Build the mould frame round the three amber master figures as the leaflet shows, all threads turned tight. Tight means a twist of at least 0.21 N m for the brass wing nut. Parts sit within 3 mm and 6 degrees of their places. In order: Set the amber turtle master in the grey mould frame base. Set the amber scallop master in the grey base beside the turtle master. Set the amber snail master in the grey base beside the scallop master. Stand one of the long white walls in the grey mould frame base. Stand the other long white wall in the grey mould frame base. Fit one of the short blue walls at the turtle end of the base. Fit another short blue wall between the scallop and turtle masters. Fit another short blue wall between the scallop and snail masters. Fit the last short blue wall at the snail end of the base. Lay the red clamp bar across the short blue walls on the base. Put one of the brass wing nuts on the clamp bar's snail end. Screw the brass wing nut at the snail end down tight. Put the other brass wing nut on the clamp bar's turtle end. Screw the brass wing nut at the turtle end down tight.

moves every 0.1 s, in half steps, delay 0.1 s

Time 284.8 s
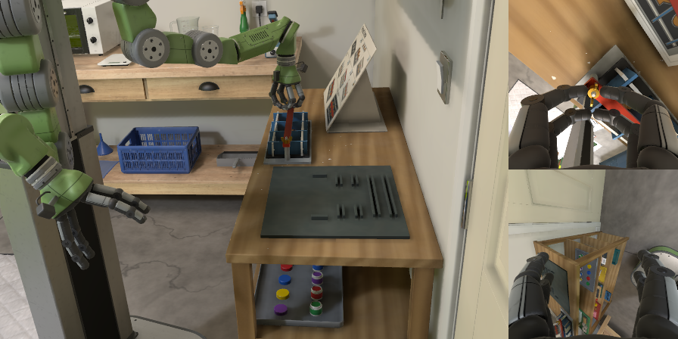C525 R424621462560580498420560499126t518426647i518574647m482574647r482426647e374607530 L516638677498600499569501427016t518517630i518485631m482490630r482508630e454575632

L513498493501388498500t500507501i500491499
L515496497500388500500
L514498501500388500500
L512498504501388498500t500500499
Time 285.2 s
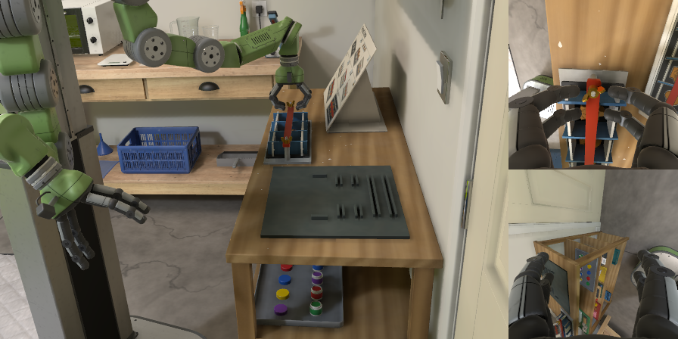C525 R424621462560580498420560499126t518426647i518574647m482574647r482426647e374607530 L519638676500600499600500503037t518527632i518474630m482475630r482524630e456578632

L511498506500388500500
L508496509500390500500
L509496512501388498500
L505498514501388498500
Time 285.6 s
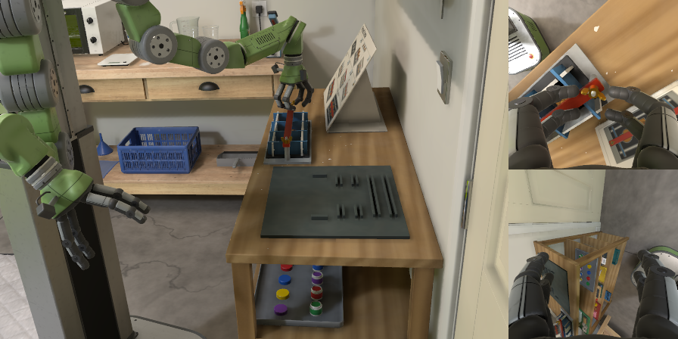C525 R424621462560580498420560499126t518426647i518574647m482574647r482426647e374607530 L522638677500600500564500577037t518526631i518474630m482474630r482525630e458580634

L501498516500388500500
L498498516500388500500
L493498515500390500500
L490496513500390500500
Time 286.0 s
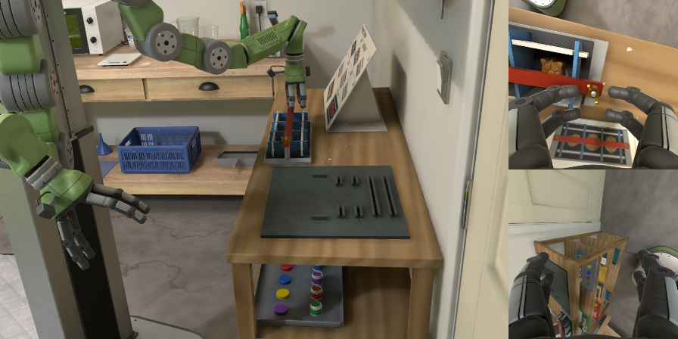C525 R424621462560580498420560499126t518426647i518574647m482574647r482426647e374607530 L523638681500600500484500599037t518526631i518474630m482474630r482525630e460581636

L489498511500388500500
L486496512501388498500
L482498507501388498500
L480500502500388500500
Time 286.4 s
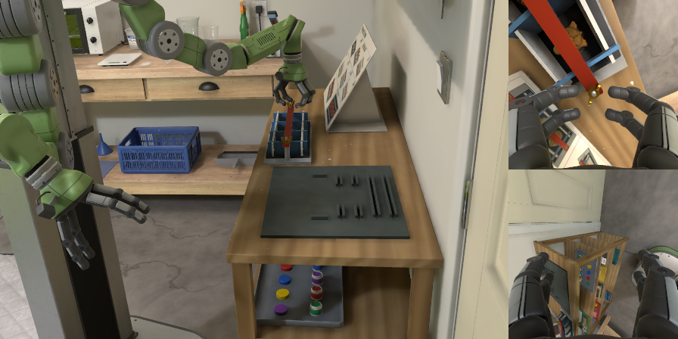C525 R424621462560580498420560499126t518426647i518574647m482574647r482426647e374607530 L521638684500600500416500554037t518526631i518474630m482474630r482525630e460583637

L482498501500388500500
L481498498500388500500
L482498494500388500500
L485498491500390500500
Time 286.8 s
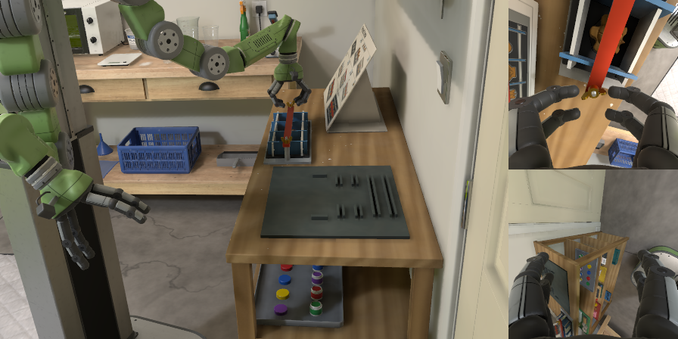C525 R424621462560580498420560499126t518426647i518574647m482574647r482426647e374607530 L517638684500600500404500472037t518526631i518474630m482474630r482525630e457586637

L486498489500392500500
L490498487500406500500
L491498488500426500500
L493498492500450500500
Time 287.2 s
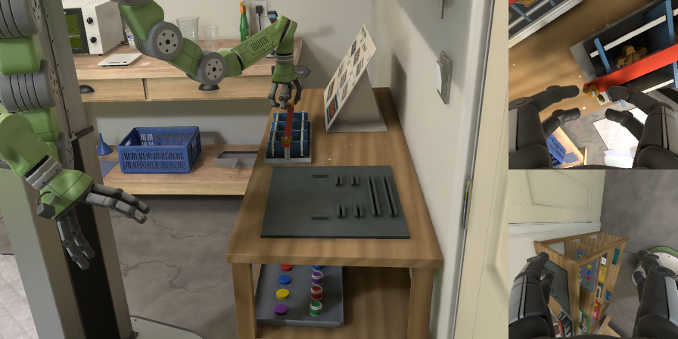C525 R424621462560580498420560499126t518426647i518574647m482574647r482426647e374607530 L515638682499600500452500412037t518526631i518474630m482474630r482525630e455589635

L496498495500470500500
L498498496500484500500
L497498498500492500500
hold
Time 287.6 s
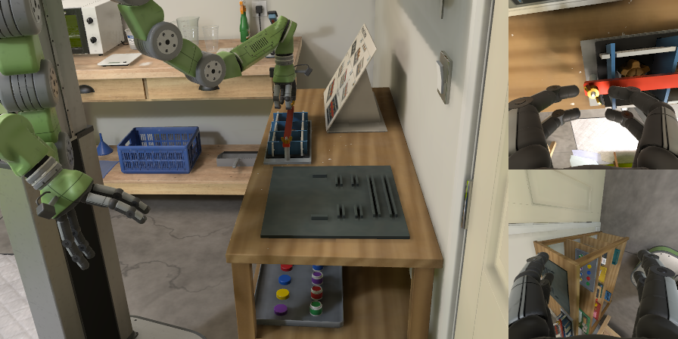C525 R424621462560580498420560499126t518426647i518574647m482574647r482426647e374607530 L515638681499600500478500402037t518526631i518474630m482474630r482525630e455590635

hold
L498498499500498500500t500496500i500503500m500502500r500498500
L498496499500496500500t500494500i500505500m500504500r500495500
L498496499501496498500
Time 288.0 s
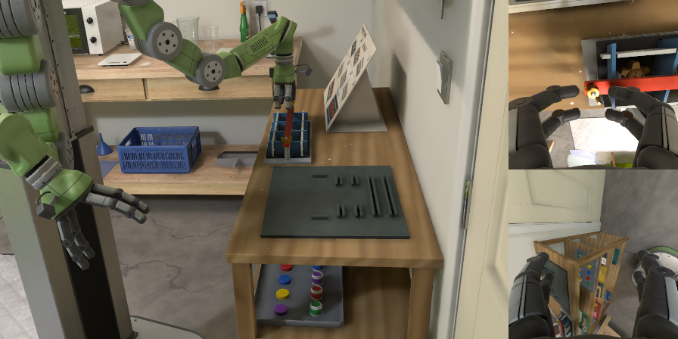C525 R424621462560580498420560499126t518426647i518574647m482574647r482426647e374607530 L515638681499600500480500402036t518526631i518474630m482474630r482525630e455590635

L498496499501496498500i500505500m500504500r500495500
L497498498500494500500t500498500i500505500m500504500r500495500
L497498498498494499500i500505500m500504500
L498498499500496497500t500498500i500505500m500504500r500495500
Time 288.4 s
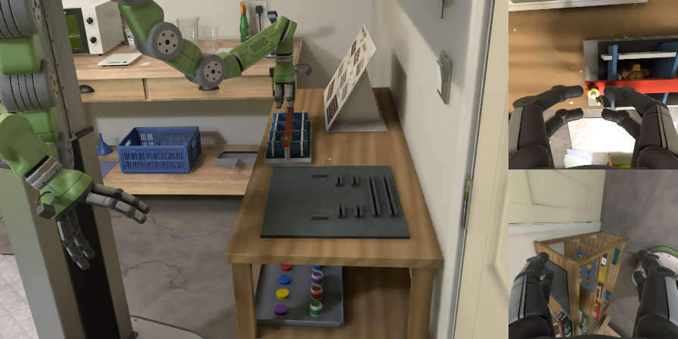C525 R424621462560580498420560499126t518426647i518574647m482574647r482426647e374607530 L515638681500600500484500401025t518520631i518480630m482479630r482519630e455590634

L497496500501496498500t500497500i500505500m500504500r500495500
L497496498500494500500t500496500i500505500m500504500
Lt500496500i500505500m500504500r500495500
L498498499500500500500t500496500i500502500m500504500r500495500
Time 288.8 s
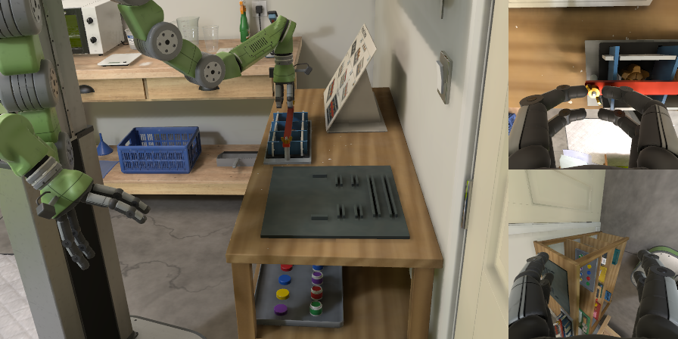C525 R424621462560580498420560499126t518426647i518574647m482574647r482426647e374607530 L515638681500600500487500401016t518517631i518486630m482484630r482514630e454590634

L497498500500506500500t500496500i500499500m500504501
L497498500500518500500t500499500m500504501r500495501
L498498503500530500500t500501500m500505501r500495501
L499498507500550500500m500505500r500495500
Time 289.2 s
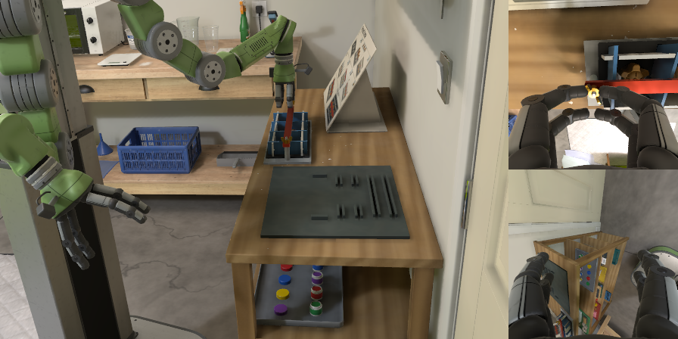C525 R424621462560580498420560499126t518426647i518574647m482574647r482426647e374607530 L515638681500600500482500402012t518514631i518485631m482488631r482509630e455590635

L503498510500572500500m500506500
L505498509500590500500t500498499i500501499m500501499
L508498509501604498500t500494497i500508496m500506495r500493495
L512498507501610498500t500490495i500514493m500512491r500487491
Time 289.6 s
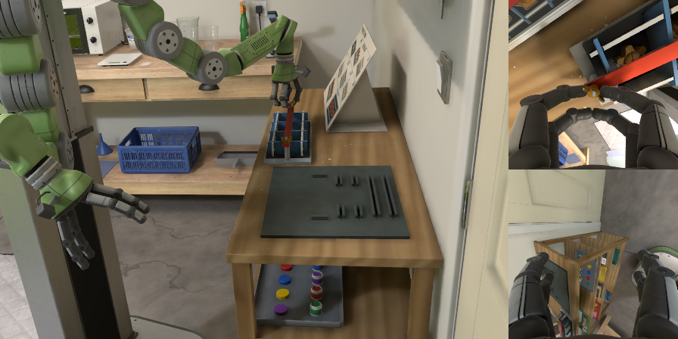C525 R424621462560580498420560499126t518426647i518574647m482574647r482426647e374607530 L516638683500600500436499423015t518515631i518485631m482492632r482506631e456588636

L514496505500612500500t500489493i500517490m500515489r500484488
L514496501500612500500i500515491r500485490
L515496497500610500500t500489494i500516491m500516490
L515496494500610500500
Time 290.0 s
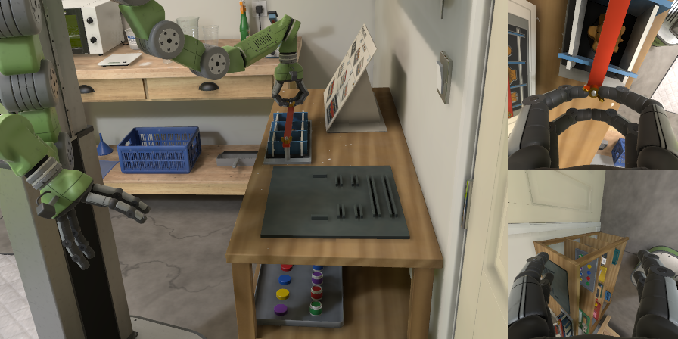C525 R424621462560580498420560499126t518426647i518574647m482574647r482426647e374607530 L519638685500600500400500497010t518513630i518487630m482493630r482504630e458585638

L512496491500610500500
L511496489500610500500
L508496486498610499500
L505496484498612499500
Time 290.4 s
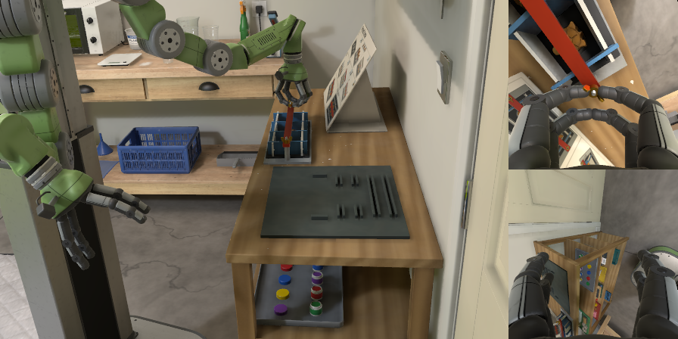C525 R424621462560580498420560499126t518426647i518574647m482574647r482426647e374607530 L522638683499600500430500572009t518513630i518487630m482493630r482504630e461582637

L502496484500610500500
L499496482501610498500
L496496482501612498500
L492496484500612500500
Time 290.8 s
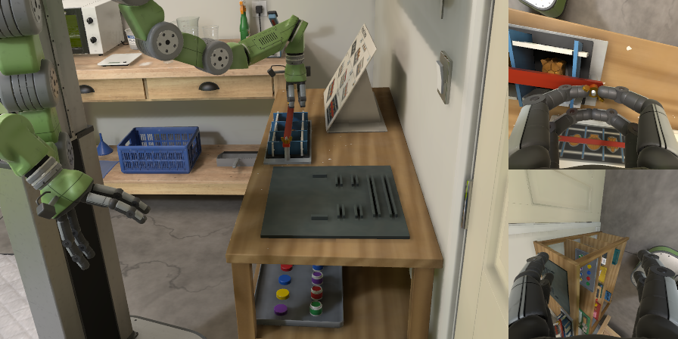C525 R424621462560580498420560499126t518426647i518574647m482574647r482426647e374607530 L523638680500600500507500600009t518512630i518487630m482493630r482504630e460581636

L488496486500612500500
L487496487500610500500
L485496491500610500500
L482496494500610500500
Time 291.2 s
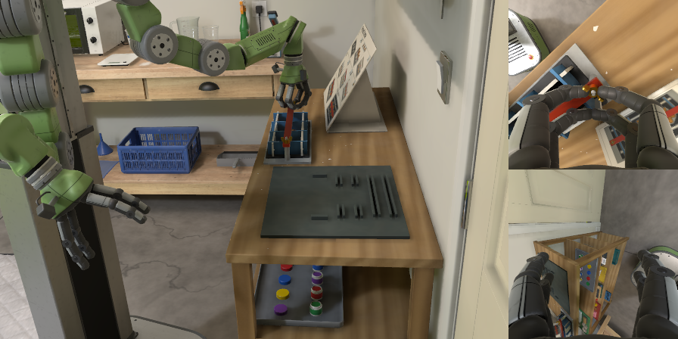C525 R424621462560580498420560499126t518426647i518574647m482574647r482426647e374607530 L522638676500600500579500561009t518512630i518487630m482493630r482504630e458581633

L482496497500610500500
L482496501500610500500
L482496504500612500500
L484496508500612500500
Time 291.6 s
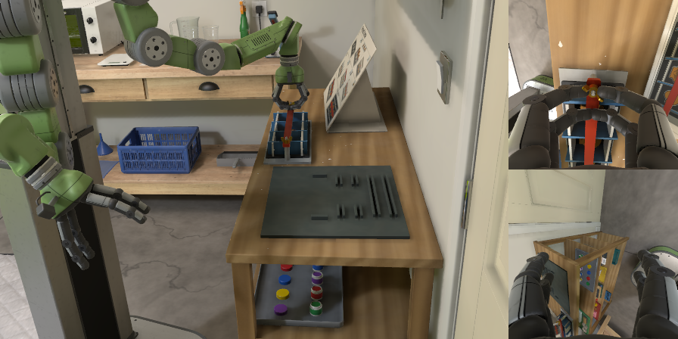C525 R424621462560580498420560499126t518426647i518574647m482574647r482426647e374607530 L518638676500600500598500483009t518512630i518487630m482493630r482504630e455580632

L486496512500612500500
L489496514500612500500
L492496514501608498500
L495496514501594498500
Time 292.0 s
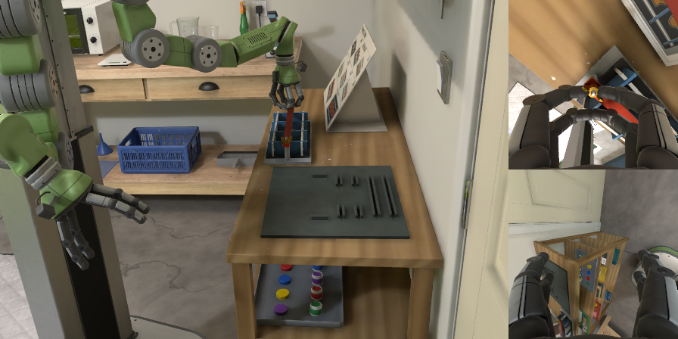C525 R424621462560580498420560499126t518426647i518574647m482574647r482426647e374607530 L515638678500600500552500415009t518512631i518487630m482493630r482504630e453578632

L499496512500578500500
L499496507500554500500
Re498500499 L501496506500532500500e502478504
L500496503500516500500
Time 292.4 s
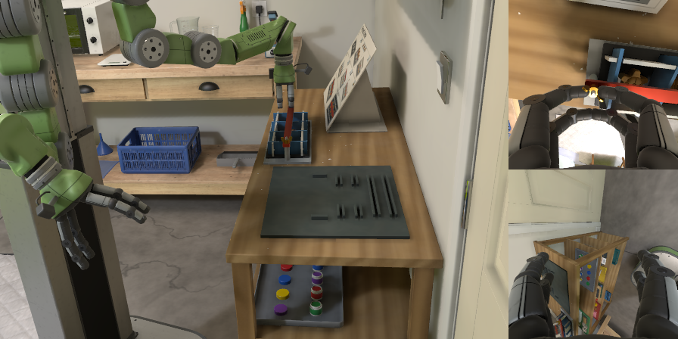C525 R424621462560580498420560499126t518426647i518574647m482574647r482426647e374607530 L514638680500600500496500400009t518512631i518487630m482493630r482504630e453575633

Le502486501
hold
hold
hold
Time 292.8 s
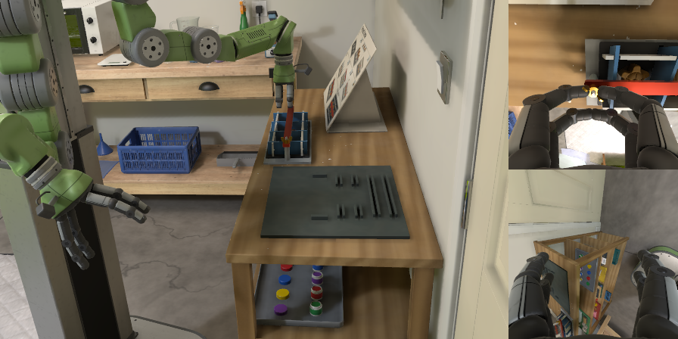C525 R424621462560580498420560499126t518426647i518574647m482574647r482426647e374607530 L514638681500600500489500401009t518512631i518487630m482493630r482504630e453572634

hold
L501496498500496500500t500494497i500509496m500508496r500492496
L500496497500490500500t500501500i500501500m500501500r500499500
L501496496501474498500i500499500m500499500r500501500
L501498493501456498500t500501500i500499500m500498500r500502500
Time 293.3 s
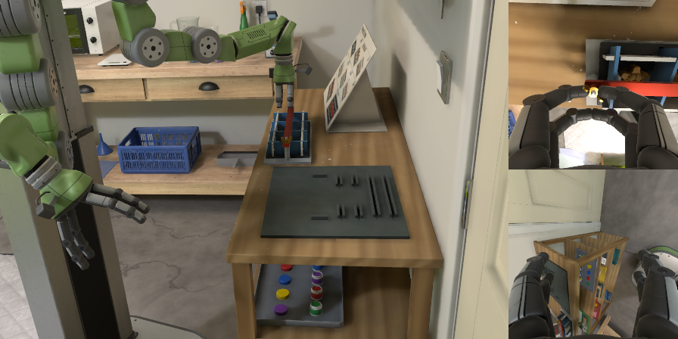C525 R424621462560580498420560499126t518426647i518574647m482574647r482426647e374607530 L514638680500600500491500400010t518513631i518487631m482493630r482504630e453572633

L501498488500434500500t500501499i500498499m500498499r500502499
L503498487500416500500t500502499i500497499m500497499r500503499
L505498486500400500500t500508500i500491499m500490500r500513500
L507498485500390500500t500512501i500486500m500485501r500518501
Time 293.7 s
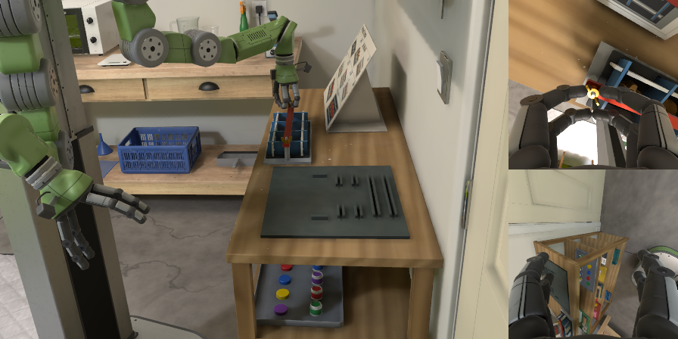C525 R424621462560580498420560499126t518426647i518574647m482574647r482426647e374607530 L515638679500600501538500407015t518515631i518484631m482490630r482507630e453574632

L510498487500386500500i500490500m500486501r500517501
L512498491500384500500i500496500
L514498495501384498500t500501500
L515498497501384498500
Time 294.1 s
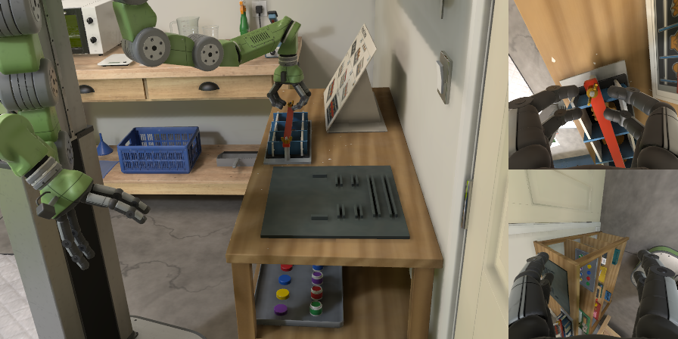C525 R424621462560580498420560499126t518426647i518574647m482574647r482426647e374607530 L518638676499600500595501468037t518527632i518473630m482476631r482524631e455577632

L514498501500384500500t500499499
L514498505500384500500
L511498509500384500500
L509498512501384498500
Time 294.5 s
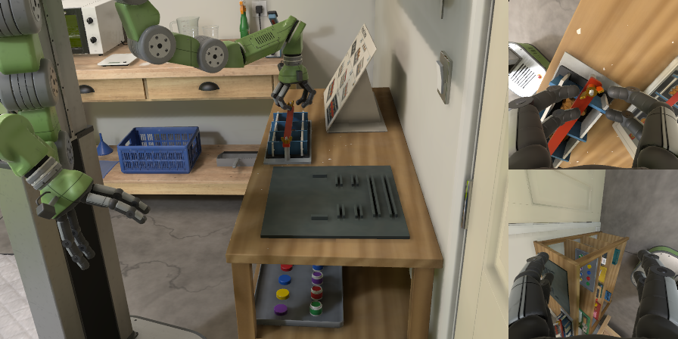C525 R424621462560580498420560499126t518426647i518574647m482574647r482426647e374607530 L522638676499600500585501552036t518526631i518474630m482474631r482526631e458579633

L505498514501384498500
L502496514500384500500
L498496516500386500500
L495498516500386500500
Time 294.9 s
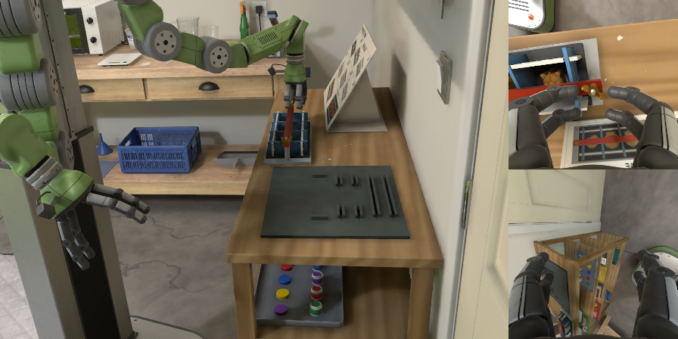C525 R424621462560580498420560499126t518426647i518574647m482574647r482426647e374607530 L523638679499600500514500599036t518526631i518474630m482474631r482526631e461580636

L492498514500384500500
L490496513501384498500
L486498512501386498500
L483498509500384500500
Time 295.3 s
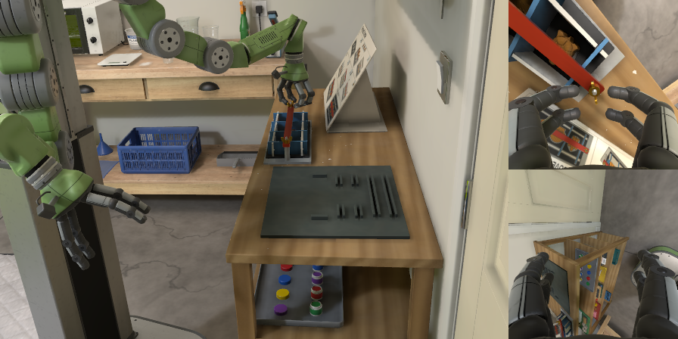C525 R424621462560580498420560499126t518426647i518574647m482574647r482426647e374607530 L523638683500600500433500574036t518526631i518474630m482474631r482526631e461581638

L482498504500384500500
L482498501500384500500
L480498497500384500500
L481496495500384500500
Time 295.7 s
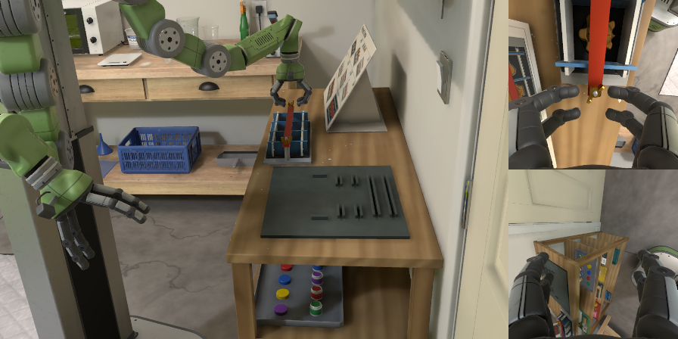C525 R424621462560580498420560499126t518426647i518574647m482574647r482426647e374607530 L519638684500600499400500496036t518526631i518474630m482474631r482526631e458584638

L483498489500386500500
L484498488500388500500
L489500489500404500500
L493498489500426500500
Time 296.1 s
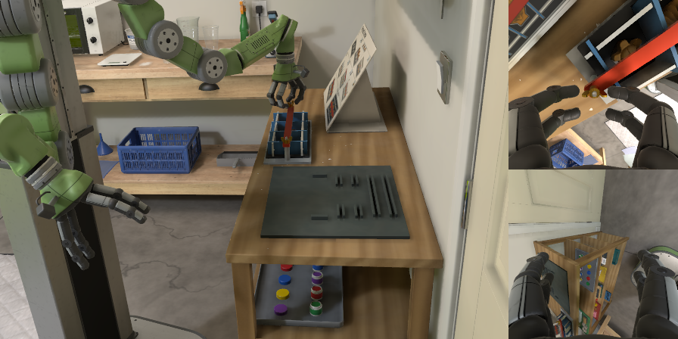C525 R424621462560580498420560499126t518426647i518574647m482574647r482426647e374607530 L516638683500600500439500421036t518526631i518474630m482474631r482526631e456588636

L496498492500450500500
L496498495500470500500
L497498498500484500500
L497498498500492500500
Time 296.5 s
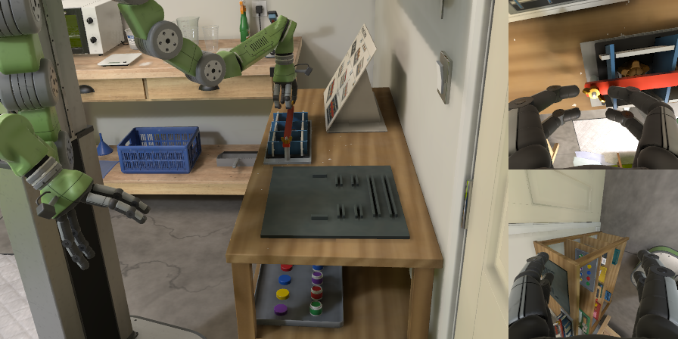C525 R424621462560580498420560499126t518426647i518574647m482574647r482426647e374607530 L515638681500600500476500403036t518526631i518474630m482474631r482526631e455589635

hold
hold
hold
L498498499500498500500t500495500i500505500m500505500r500495500
L497498498500496500500
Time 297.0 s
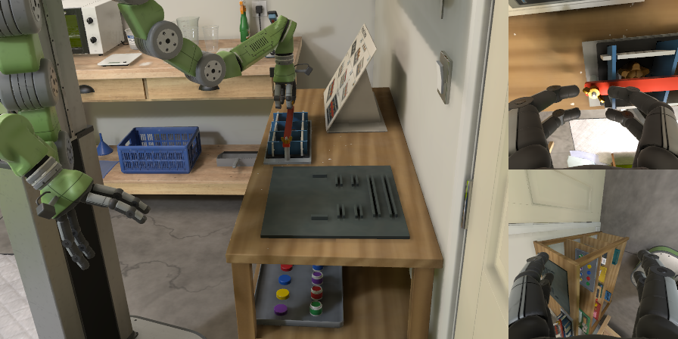C525 R424621462560580498420560499126t518426647i518574647m482574647r482426647e374607530 L515638681500600500479500402036t518526631i518474630m482474631r482526631e455589635

L496498499500496500500i500505500m500505500r500495500
L496498499501496498500t500498500i500505500m500505500r500495500
L497496498501494498500t500498500i500505500m500505500r500495500
L497498498500494500500t500498500i500505500m500505500r500495500
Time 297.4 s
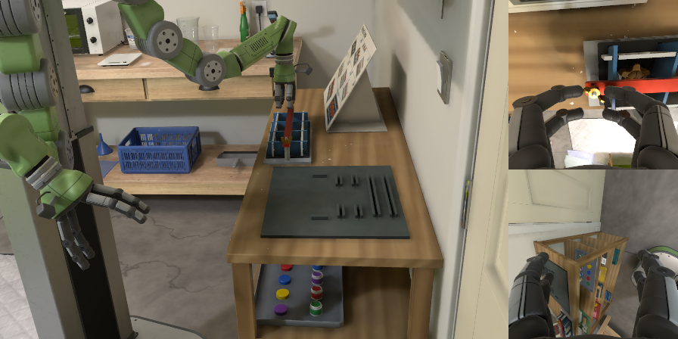C525 R424621462560580498420560499126t518426647i518574647m482574647r482426647e374607530 L515638681500600500482500402026t518521631i518479630m482480631r482521631e455590635

L497498498500496500500t500497500i500505500m500505500r500495500
L497498498500496500500t500496500i500499500m500505500r500495500
L497498498500496500500t500496500i500499500m500505500r500495500
L497498498500496500500t500496500m500505500r500495500
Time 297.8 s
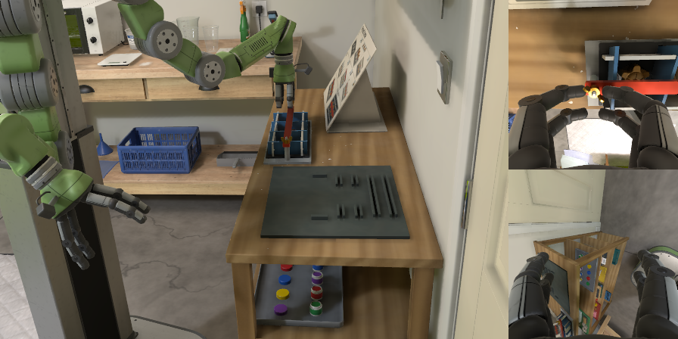C525 R424621462560580498420560499126t518426647i518574647m482574647r482426647e374607530 L515638681500600500486500401019t518518631i518483631m482485631r482515631e454590634

L497498498500500500500t500496500m500505500r500495500
L498498499500506500500t500496500m500505500r500495500
L499498502500516500500t500501500m500505500r500495500
L499498504500530500500m500505500r500495500
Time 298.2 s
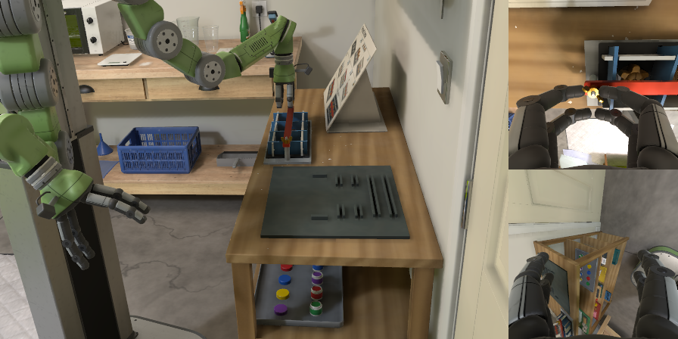C525 R424621462560580498420560499126t518426647i518574647m482574647r482426647e374607530 L515638680500600500486500401016t518514631i518482631m482491631r482509631e455590634

L499498507500552500500t500496497i500507497m500505496r500495496
L503498510500572500500t500491495i500513493m500510492r500490492
L505498509500590500500t500490494i500515492m500512490r500488490
L508496509501604498500t500492496i500511495m500510494r500490494
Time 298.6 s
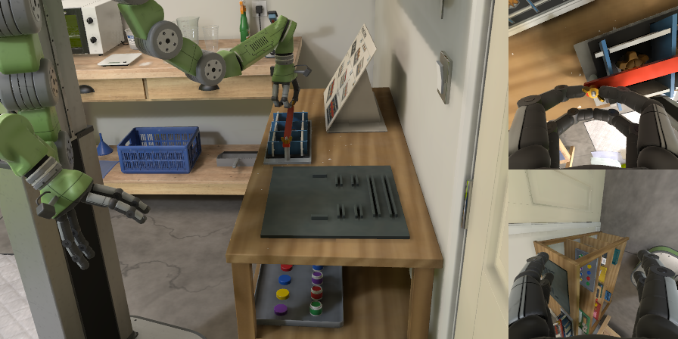C525 R424621462560580498420560499126t518426647i518574647m482574647r482426647e374607530 L515638682500600500451500413014t518513630i518484630m482494630r482506630e455589635

L514494508501610498500t500492496i500509496m500511493r500489493
L515496507500610500500t500491495i500511495m500512492r500487492
L516496502500612500500t500490494i500512494m500513491r500487491
L517496498500612500500t500489494i500514494m500515491r500485491
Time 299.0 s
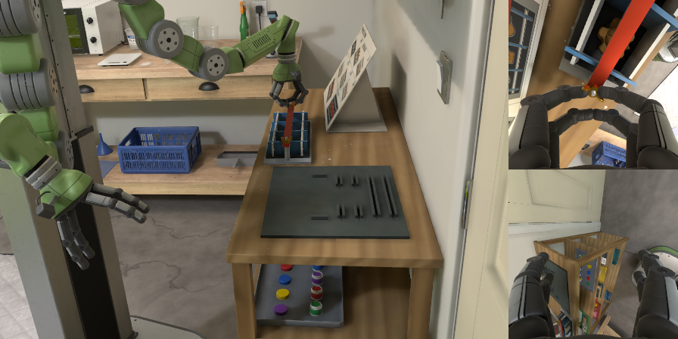C525 R424621462560580498420560499126t518426647i518574647m482574647r482426647e374607530 L518638684500600500403500475010t518512630i518486629m482494629r482506629e457586637

L515496494500610500500
L515496491500610500500i500513493
L513496487498610499500t500489493m500515490r500485490
L509496485498612499500
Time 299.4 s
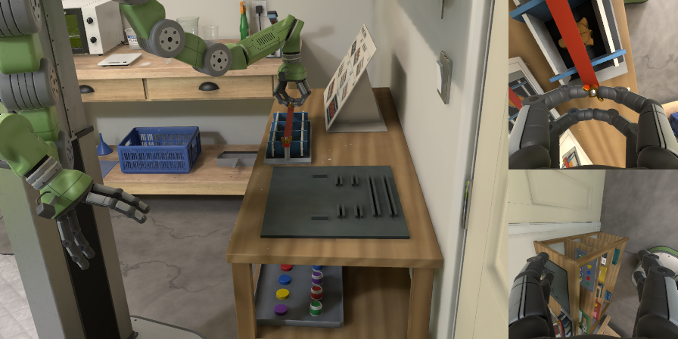C525 R424621462560580498420560499126t518426647i518574647m482574647r482426647e374607530 L521638684500600500417500556009t518512630i518487630m482495630r482506630e460583638

L506496482500612500500
L503496482500610500500
L499496482500610500500
L495496481501612498500
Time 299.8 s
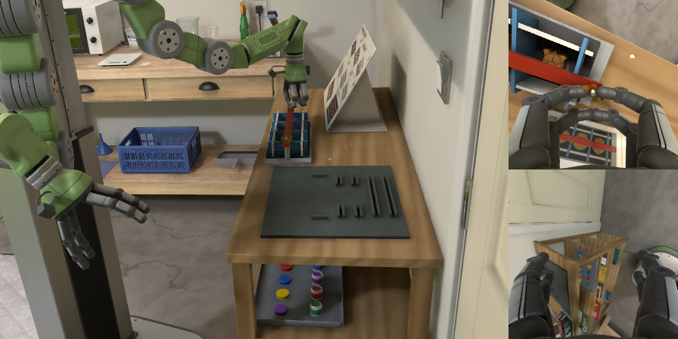C525 R424621462560580498420560499126t518426647i518574647m482574647r482426647e374607530 L523638681499600499487501599009t518512630i518486630m482495630r482506630e461581636

L492496481500612500500
L489496484500610500500
L485496486500610500500
L483496489500612500500
